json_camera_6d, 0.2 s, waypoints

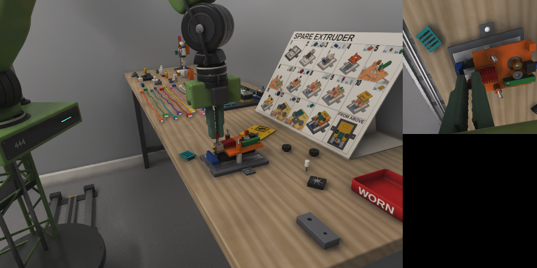R 35 11 627, 8 92 39, 94 -20 28, 8. Base. Camera 317, -7 -92 -38
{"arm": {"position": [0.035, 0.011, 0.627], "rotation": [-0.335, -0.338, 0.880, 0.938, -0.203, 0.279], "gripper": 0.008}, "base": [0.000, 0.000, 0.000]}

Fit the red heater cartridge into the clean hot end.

{"arm": {"position": [0.035, 0.017, 0.629], "rotation": [-0.335, -0.342, 0.878, 0.935, -0.239, 0.264], "gripper": 0.000}, "base": [0.000, 0.000, 0.000]}
